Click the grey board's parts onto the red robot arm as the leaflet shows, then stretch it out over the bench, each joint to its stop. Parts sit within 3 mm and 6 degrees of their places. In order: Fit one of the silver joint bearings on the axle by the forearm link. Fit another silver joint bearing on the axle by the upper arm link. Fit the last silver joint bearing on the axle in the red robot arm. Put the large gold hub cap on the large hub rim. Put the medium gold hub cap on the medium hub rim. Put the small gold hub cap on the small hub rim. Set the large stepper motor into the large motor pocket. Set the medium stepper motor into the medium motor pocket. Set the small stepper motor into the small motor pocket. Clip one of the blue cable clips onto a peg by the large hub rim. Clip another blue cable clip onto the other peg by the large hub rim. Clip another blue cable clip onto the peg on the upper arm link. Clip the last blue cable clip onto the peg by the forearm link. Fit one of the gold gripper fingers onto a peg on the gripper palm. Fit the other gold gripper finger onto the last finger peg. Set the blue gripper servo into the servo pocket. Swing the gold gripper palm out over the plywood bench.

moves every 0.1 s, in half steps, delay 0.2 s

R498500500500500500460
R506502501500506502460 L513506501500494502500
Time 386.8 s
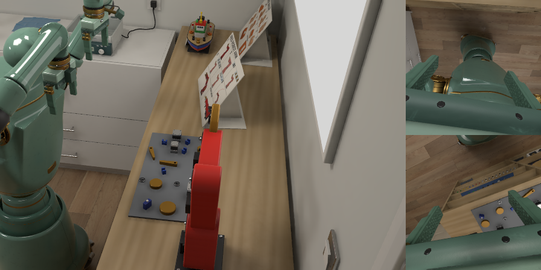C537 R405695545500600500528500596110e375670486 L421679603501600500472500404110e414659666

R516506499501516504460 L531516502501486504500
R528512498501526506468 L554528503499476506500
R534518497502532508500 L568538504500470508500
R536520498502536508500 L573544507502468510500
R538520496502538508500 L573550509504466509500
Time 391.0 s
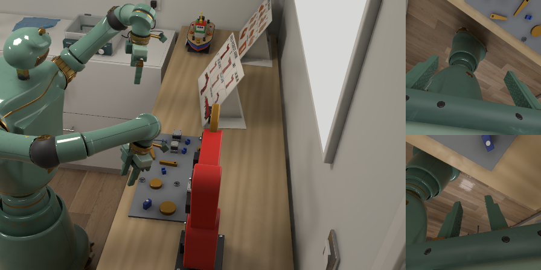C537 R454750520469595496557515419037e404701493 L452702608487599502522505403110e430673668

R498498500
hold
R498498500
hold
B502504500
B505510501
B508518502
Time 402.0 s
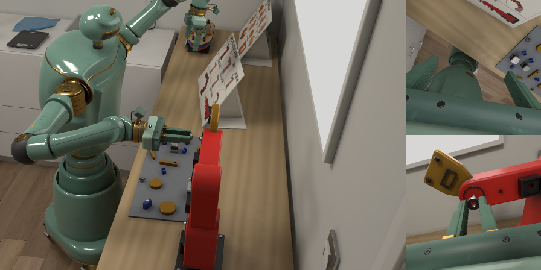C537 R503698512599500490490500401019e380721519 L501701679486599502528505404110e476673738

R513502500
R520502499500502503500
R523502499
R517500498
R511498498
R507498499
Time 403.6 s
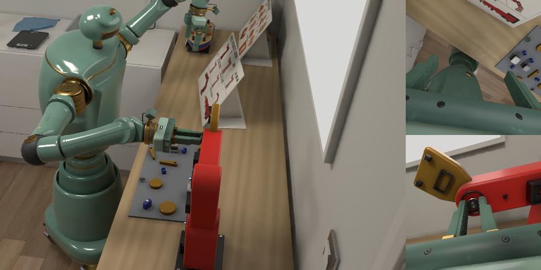C537 R511699511599501489489499401019e388721518 L501701679487599502528505404110e476673738

R503498500500500500510
hold
hold
hold
R496498501
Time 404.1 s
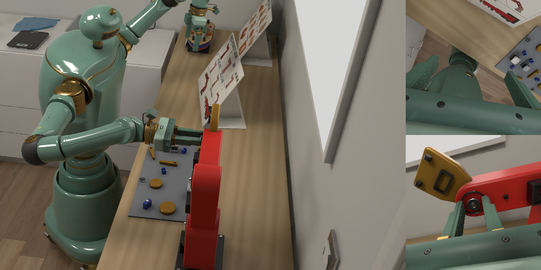C537 R512699511599501489489499401029e388721518 L501701679487599502528505404110e476673738

R486498502
R483498502
hold
hold
hold
hold
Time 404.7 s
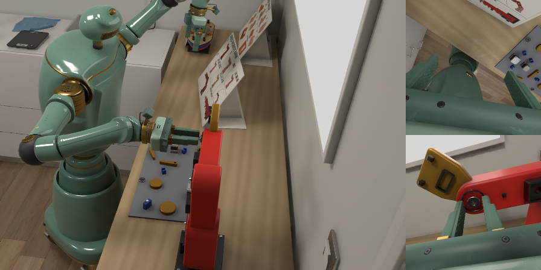C537 R509699511599501489489499401029e386721518 L501701679487599502528505404110e476673738

hold
R498500501500500500481
hold
hold
hold
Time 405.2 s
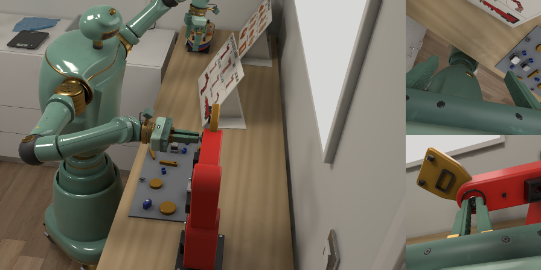C537 R509699512599501489489499401010e385721518 L501701679486599502528505404110e476673738

R500498500
R503498500
R510498499
R514498498
R519498497
R526498496
R530498495
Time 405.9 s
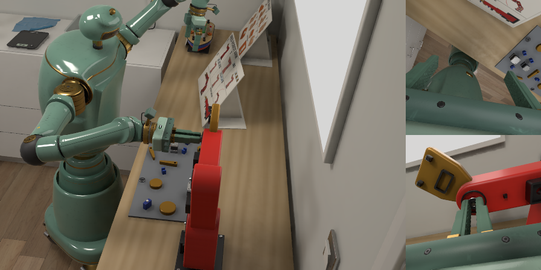C537 R511699511599501489489500401010e387721518 L501701679487599502527505404110e476673738

hold
R522498494
R513500497
R503500497
R494500500
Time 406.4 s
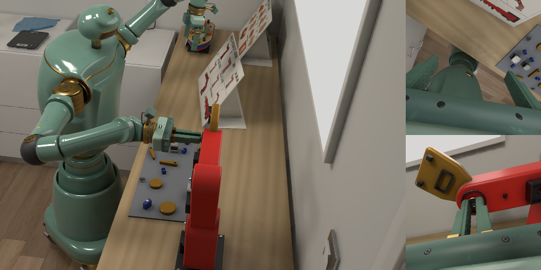C537 R511699511599501489489500401010e387721518 L500701679487599502527505404110e476673738

R491500502
hold
hold
R497498500
hold
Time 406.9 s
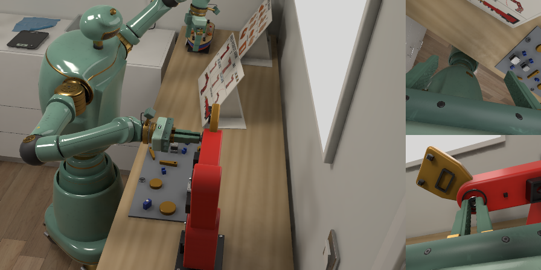C537 R510699512599501489489500401010e386721518 L501701679486599502528505404110e476673738

hold
R481502509500500506526
R464508520502500514500
R460520542502500524500
R468534564502500533500
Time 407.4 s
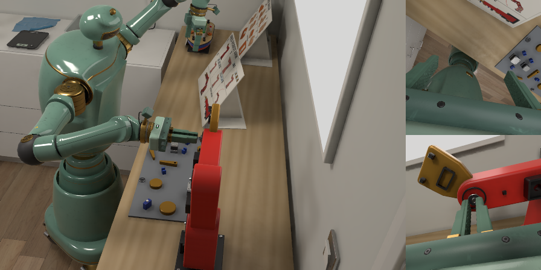C537 R506700513599505489489500401036e383720519 L501701679486599502528505404110e476673738

R481544582503500537500
R492550594504500541500
R500554601504500541500
R502556604503500540500e573484495 Le502500499
R506556605504500539500
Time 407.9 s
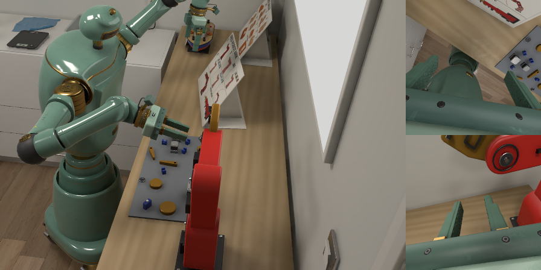C537 R501711534592537489489499401036e388720518 L501701679486599502528505404110e476673738

R508554604503500537500
R512558603503500537500
R514556602503500534500
R514556602505500533500
R514556602505498533500e602474539
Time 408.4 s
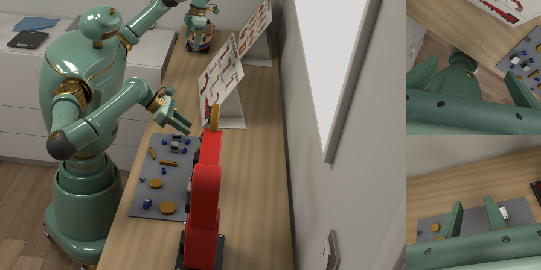C537 R504726561575565490489498401036e412714520 L501701679486599502528505404110e476673738

R517558599505498533500
R520558599503500531500
R518558598503500531500
R518558598503498531500
R517560596505498533500
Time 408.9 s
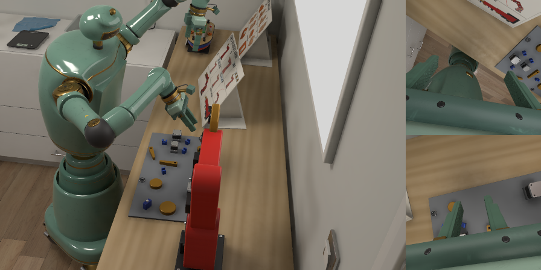C537 R509741587554584493490498401036e438710533 L501701679487599502528505404110e476673738

R518564595503500534500
R520566591504500536500
R520568588506498537500
R518570579506498537500
R515572569504500536500
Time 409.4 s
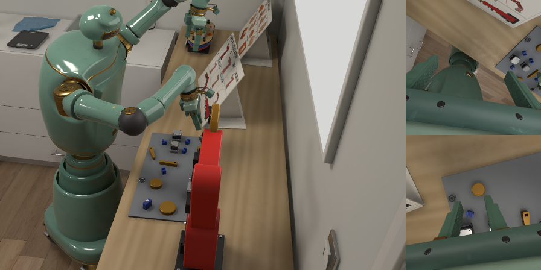C537 R514758612524597496491498400036e459713555 L501701679487599502528505404110e476673738

R509566547505500530500
R505554527504500523500
R501530510
R500510503503500503500
hold
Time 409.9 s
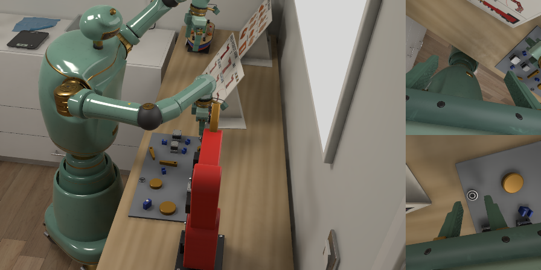C537 R516773623500600499491499400036e467720570 L501701679486599502528505404110e476673738

hold
hold
hold
R500510500499500498494
R500522500
R500528500
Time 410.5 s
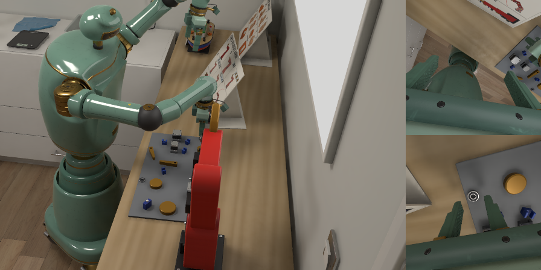C537 R516774623500600499491499400030e467721569 L501701679486599502528505404110e476673738

R500526500
R498522501
R498516501
hold
R499502498
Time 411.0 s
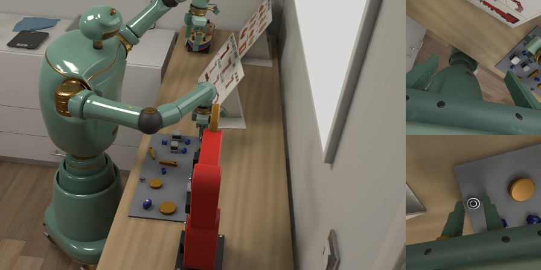C537 R517781623500600499491499400030e468724570 L501701679486599502528505404110e476673738

hold
hold
R498500501500500500470
hold
hold
